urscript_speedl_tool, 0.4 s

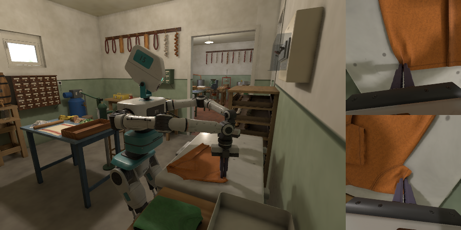R 258 522 784, 1 100 -1, 99 -1 -14, 4. L 369 522 1057, 1 100 -1, -79 2 62, 5. Base. Camera 1388, 0 24 97, 100 1 0

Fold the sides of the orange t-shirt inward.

speedl(in_tool([0.022, -0.036, -0.080, -0.21, -0.11, 0.26]), a=5) # right
rq_move(242) # right
speedl(in_tool([-0.001, 0.016, -0.034, 0.22, 0.00, 0.00]), a=5) # left
rq_move(243) # left
set_base([0.000, 0.000, 0.000])
